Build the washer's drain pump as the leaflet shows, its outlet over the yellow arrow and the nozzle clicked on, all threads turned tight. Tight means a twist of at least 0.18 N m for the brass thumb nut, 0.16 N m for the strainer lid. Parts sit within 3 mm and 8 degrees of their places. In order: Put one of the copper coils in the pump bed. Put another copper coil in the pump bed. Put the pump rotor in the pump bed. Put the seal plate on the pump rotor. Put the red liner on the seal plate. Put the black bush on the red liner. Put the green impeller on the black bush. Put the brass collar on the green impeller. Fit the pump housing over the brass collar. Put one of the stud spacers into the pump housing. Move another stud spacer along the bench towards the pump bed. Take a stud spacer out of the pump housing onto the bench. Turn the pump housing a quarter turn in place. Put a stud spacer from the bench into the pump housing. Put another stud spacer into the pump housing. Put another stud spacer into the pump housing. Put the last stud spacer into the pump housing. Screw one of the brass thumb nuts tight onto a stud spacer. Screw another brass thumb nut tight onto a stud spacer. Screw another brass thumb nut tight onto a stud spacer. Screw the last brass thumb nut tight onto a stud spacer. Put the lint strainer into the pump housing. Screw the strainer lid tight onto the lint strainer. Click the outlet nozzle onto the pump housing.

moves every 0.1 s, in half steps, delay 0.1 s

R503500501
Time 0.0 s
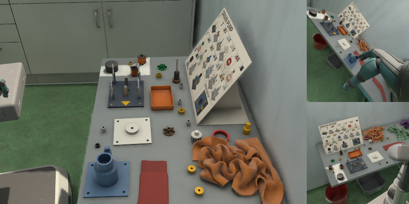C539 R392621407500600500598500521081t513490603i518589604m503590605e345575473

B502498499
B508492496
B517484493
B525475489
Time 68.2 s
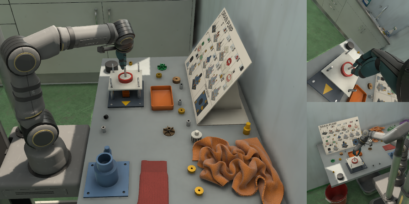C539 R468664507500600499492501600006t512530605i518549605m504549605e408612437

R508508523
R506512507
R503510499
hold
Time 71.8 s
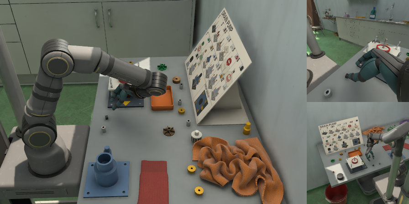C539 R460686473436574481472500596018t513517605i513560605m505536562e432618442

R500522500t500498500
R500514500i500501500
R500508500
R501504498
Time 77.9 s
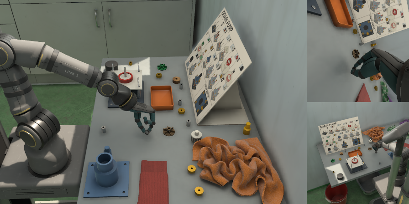C539 R491691447508595469596500527002t513529604i514550605m505537556e391615449

R544502476474540496500
R546502475475540499500
R542506476474540500500
R539506477473538502500
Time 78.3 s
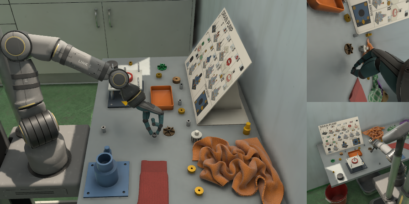C539 R498691443502589454600500505002t513529604i514550605m505537556e398620465

R536508480473538502500
R533508483473538504500
R527510485474538505500
R522510487476536506500
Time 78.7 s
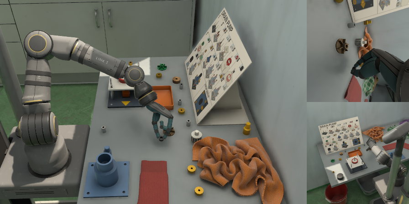C539 R504691439489580441598500482002t513529604i514550605m505537556e408629479

R517512490481528505500
R514512493487520506500
R509512495492512503500
R506514496
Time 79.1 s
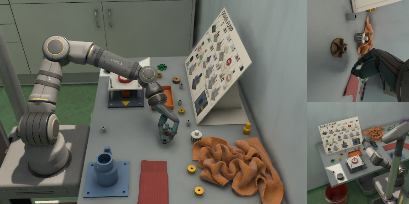C539 R506693437475572435593500464002t513529604i514550605m505537556e418638486

R501512498
R501510498
R501506498
hold
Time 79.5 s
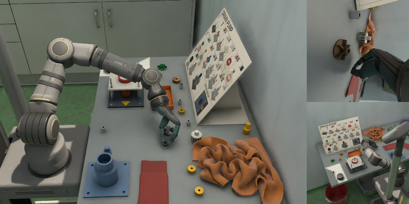C539 R507695437473571435592500462002t513529604i514550605m505537556e419640487

hold
hold
R502504501
R501510503498502499500
R501512503
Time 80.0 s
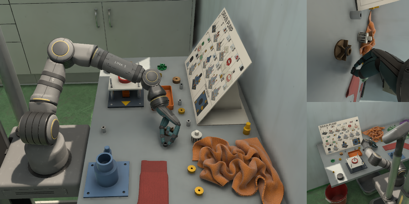C539 R507696437473571435592500462002t513529604i514550605m505537556e420640487

R502512501
R501510498
R501510498t501503499i500497499
Rt500501500i500499500
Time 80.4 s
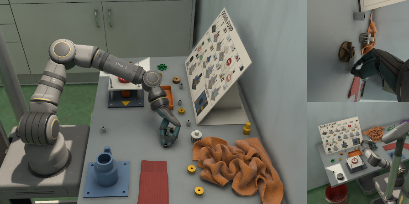C539 R507698438473570434592499461002t513529604i514550605m505537556e420642488

Rt500499500i500501500
Rt500499500i500501500
Rt500498500i500502500
Rt500497500i500503500
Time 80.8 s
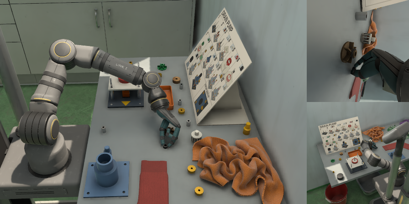C539 R507698437473570434592499461003t513528604i514551605m505537556e420642488

Rt500494500i500507500m500500501
Rt500491500i499512500m500500502
Rt500492500i499512500m500501503
Rm500500505
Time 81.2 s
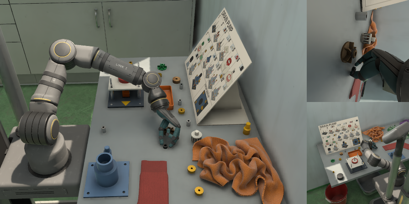C539 R507698437473570434592499461012t513522604i513557605m505537557e420642488

Ri500501500
Ri500498500m500499503
R502498501i500497500
R505488509
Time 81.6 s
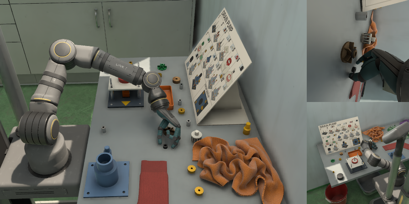C539 R507699437473570434592499461020t513517604i513563605m505537561e420642488

R510476519
R511466526
R512458529
R512448524
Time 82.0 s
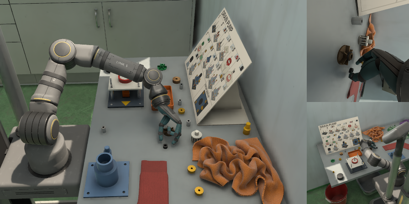C539 R508695440473570434592499461019t513517604i513562605m505536562e420642488

R510438519
R507438514
R505446509
R502466505
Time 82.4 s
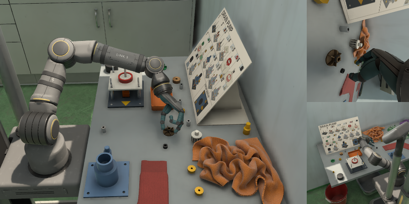C539 R510686444473570434592499461019t513517604i513562605m505536562e420639486

R502482501
hold
hold
hold
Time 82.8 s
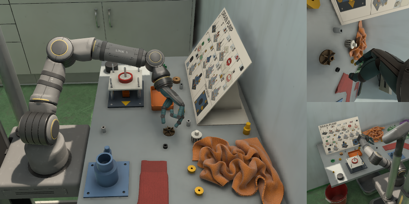C539 R510682445473570434592499461019t513517604i513562605m505536562e420638485

hold
Rt500497501i500504501m500500504
Rt500489501i501513501m499504518
Rt500480500i502520500m498523536
Rt500477498i502521498m498544537
Rt500483498i502515498m499544523
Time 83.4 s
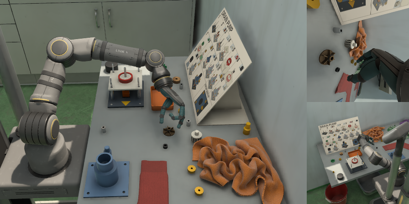C539 R510682445473570434592499461038t513507605i514575606m504541583e420638485

Ri503507498m500532506
Rm500516500
Ri502501500
hold
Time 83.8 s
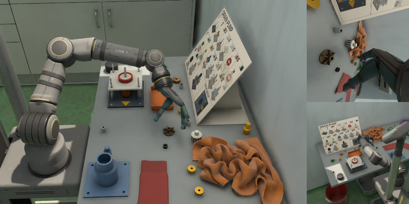C539 R510682445473570434592499461081t512490603i517587605m503587606e420638485

R501498498502498501500
R501496498505494498500
R500494496512490496500
R498492495520484493500
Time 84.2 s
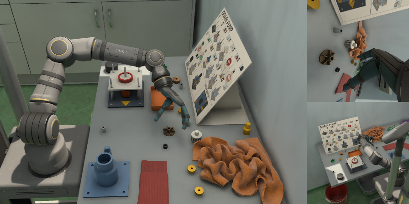C539 R510681445473571434593500462081t512490603i518589604m503590606e420638485

R497490492527478491500t500503501i500496501m500496500
R494490489532474491500t500509501i500491501m500490500
R493494486533472492500t500511501i500487501m500489500
R491498484535472492500t500513500i500488500m500489500
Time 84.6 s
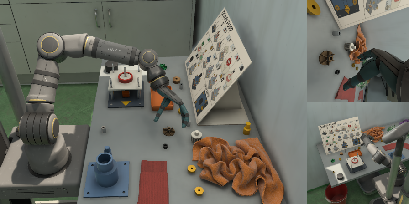C539 R510680444484580442596500473079t512493604i518584605m503585606e414630479

R493500480537472493500t500511500i500489500m500488500
R492504477538472496500t500511500i500489500m500488500
R491506475538472498500t500513500i500489500m500488500
R491510475538472498500t500507500i500497500
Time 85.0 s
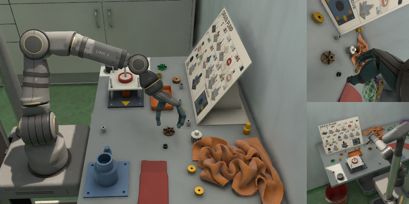C539 R509680442496591459599500489049t512508605i518569606m503570606e408619466

R491512475539472500500t500504499i500497499m500498499
R493516476538474502500i500496500m500497500
R494516476535474503500t500503500i500496500m500496500
R497516480533476504500t500502500i500499500m500499500
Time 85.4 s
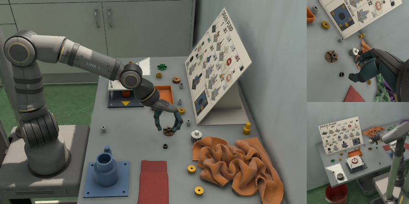C539 R507682439501598480600500506034t513516604i518562605m503563605e406613448

R496514483528478505500t500499501i500499500m500499500
R497518486520484504500t501500500i500499500m500499500
R498520488512490503500t500505499i500496499m500497499
R499520491506494500500t500501500i500499500m500499500
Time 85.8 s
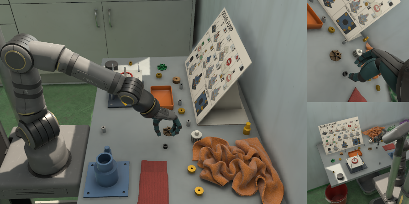C539 R506685437500600497598500519031t513516605i518560605m503561605e408612440

R500516496t500504500i500498500m500499500
R501512498t500500501i500502500m500501500
hold
Rt500499500
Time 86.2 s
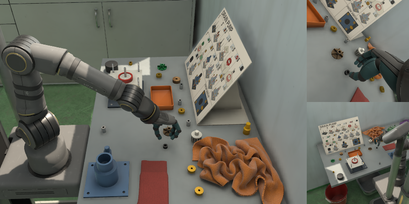C539 R506688436500600500598500521026t513520604i518558605m503559605e410612438

hold
R500500500
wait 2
R501514498
R500528496
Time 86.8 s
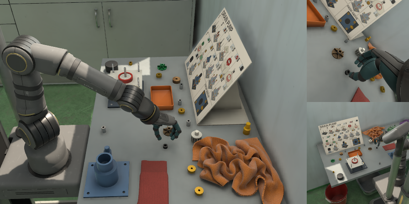C539 R506689436500600500598500521028t513519604i518560605m503560605e410612438

R500538494
R500538494t500503500i500499500m500498500
R500534496t500509500i500493500m500492500
R499528497t500504500m500494501
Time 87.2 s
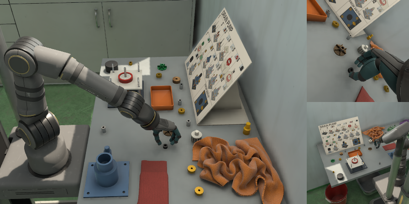C539 R506695435500600500598500521026t513521605i518559605m503559605e412612436

R501518498t500505499i500498500m500499500
Rt500501500i500499500m500498500
Rt500503500i500496500m500495500
Rt500503500i500496500
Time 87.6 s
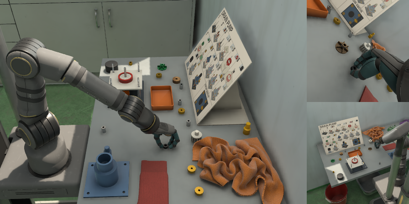C539 R506698435500600500598500521015t513526604i518554605m503554605e414612434

Rt500503500i500496500
Rt500503499i500499499m500500499
Rt500505498i500498499m500500499
Rt500504498
